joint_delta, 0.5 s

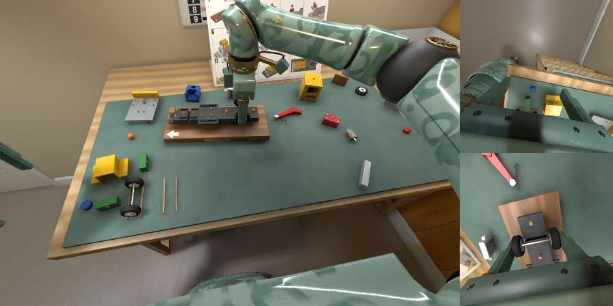R joints 96 24 -83 83 -134 116 117, 556 -112 80, 0 0 -100, -99 13 0, 81. L joints 121 82 -102 131 135 -116 -3, 366 351 125, 1 0 -100, 100 -1 1, 100. Torso joints 271. Base. Head -10 55. Camera 165 -12 435, 57 -10 -82, -17 -98 0

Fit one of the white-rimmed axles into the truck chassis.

R485500499500494487506490 B500500500
